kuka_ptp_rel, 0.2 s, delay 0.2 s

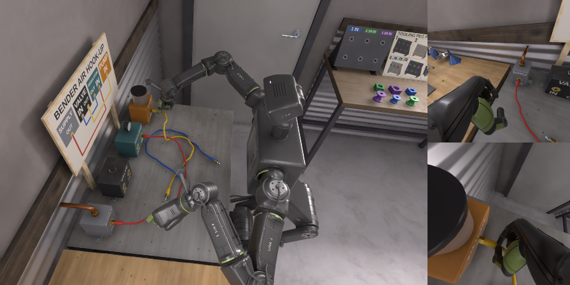R joints 109 48 -117 91 -98 81 -34, 552 -312 920, 31 32 -89, -9 -93 -37, 0, tips 17 37 106, 19 53 109, 6 45 62, -10 43 56, -22 42 51. L joints 95 80 -70 135 67 -91 105, 414 306 1054, 31 -31 -90, -71 -70 -1, 12, tips 17 -27 107, 17 -66 108, 6 -44 74, -10 -40 66, -22 -39 60. Torso joints 361. Base. Camera 276 686 1911, -2 -64 -76, -99 -7 9

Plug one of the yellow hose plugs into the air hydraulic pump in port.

R: PTP_REL {A1 0.65, A2 1.01, A3 -0.03, A4 2.12, A5 -0.38, A6 0.48, A7 1.05}
R: GRIP(16.9)
R: SET_thumb({thumb_x -1.8, thumb_y -15.8, thumb_z 4.0})
R: SET_index({index_x -2.7, index_y 17.8, index_z 3.8})
R: SET_middle({middle_x 0.0, middle_y 0.8, middle_z 6.5})
R: SET_ring({ring_x 0.1, ring_y -0.1, ring_z 5.0})
R: SET_little({little_x 0.4, little_y -1.0, little_z 1.5})
L: PTP_REL {A1 0.20, A2 0.66, A3 0.25, A4 0.64, A5 0.36, A6 0.00, A7 0.04}
L: GRIP(12.6)
SET_base({forward 0.7, left -0.1, turn_left 0.05})
